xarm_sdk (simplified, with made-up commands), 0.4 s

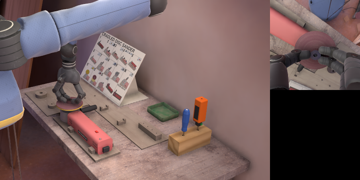R 507 21 103, -1 0 -100, -33 94 0, 19, tips 0 -22 158, 15 19 159, -15 20 160. Base. Camera -508 -1361 1026, 65 62 -45, 71 -71 5
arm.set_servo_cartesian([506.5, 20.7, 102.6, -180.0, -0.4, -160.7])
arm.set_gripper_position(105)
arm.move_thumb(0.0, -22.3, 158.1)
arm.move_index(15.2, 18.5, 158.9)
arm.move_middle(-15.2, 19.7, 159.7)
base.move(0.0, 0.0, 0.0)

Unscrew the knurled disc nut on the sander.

arm.set_servo_cartesian([508.0, 22.5, 102.6, -180.3, -0.2, -115.5])
arm.set_gripper_position(23)
arm.move_thumb(0.0, -15.3, 155.1)
arm.move_index(15.2, 14.4, 156.9)
arm.move_middle(-15.2, 13.7, 156.7)
base.move(0.0, 0.1, 0.0)
